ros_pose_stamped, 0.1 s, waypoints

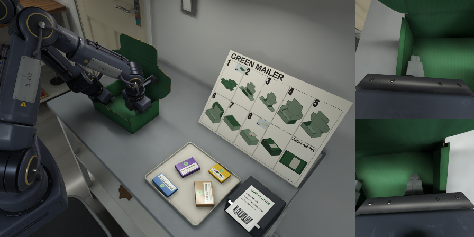R 525 -80 16, 13 17 -98, 8 -98 -16, 0. L 501 80 26, 58 22 -78, 9 -97 -21, 0. Base. Camera 89 -736 711, 52 52 -68, 71 -70 1
right_pose: {position: {x: 0.5248, y: -0.0797, z: 0.0159}, orientation: {x: -0.994, y: -0.037, z: -0.067, w: 0.081}}
right_gripper: {position: 0.0000}
left_pose: {position: {x: 0.5013, y: 0.0800, z: 0.0257}, orientation: {x: -0.944, y: -0.012, z: -0.310, w: 0.114}}
left_gripper: {position: 0.0000}
base: {forward: 0.0000, left: 0.0000, turn_left: 0.000}

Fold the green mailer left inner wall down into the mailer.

right_pose: {position: {x: 0.5243, y: -0.0838, z: 0.0007}, orientation: {x: -0.995, y: -0.037, z: -0.070, w: 0.068}}
right_gripper: {position: 0.0012}
left_pose: {position: {x: 0.5021, y: 0.0812, z: 0.0103}, orientation: {x: -0.944, y: -0.022, z: -0.310, w: 0.112}}
base: {forward: 0.0000, left: -0.0003, turn_left: -0.001}
